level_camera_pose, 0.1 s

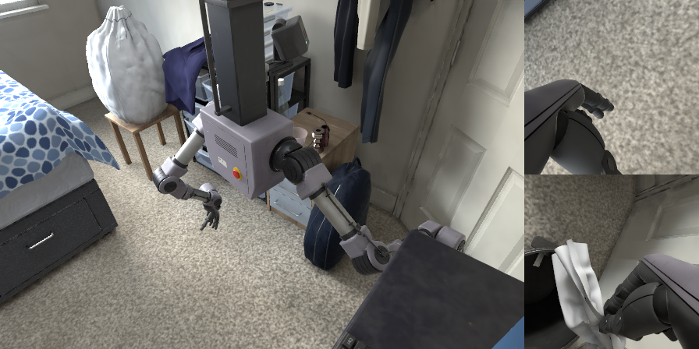R 669 1097 678, 39 78 -49, 18 46 87, 0, tips 14 39 126, 21 50 125, 5 49 127, -12 43 56, -28 40 51. L -342 1311 1134, -40 75 -53, -39 -66 -64, 96, tips 15 12 123, 26 -105 124, 5 -106 125, -16 -106 122, -40 -102 103. Base. Camera 1579, -3 64 76, 100 4 0
R667774420539578451518546587000t500500500i500500500m500500500r500500500l500500500 L414828534460575447461434436096t500500500i500500500m500500500r500500500l500500500 B500500500

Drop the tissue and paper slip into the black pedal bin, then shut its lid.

R669786410539579452522543588000t503523492i499488496m500490494
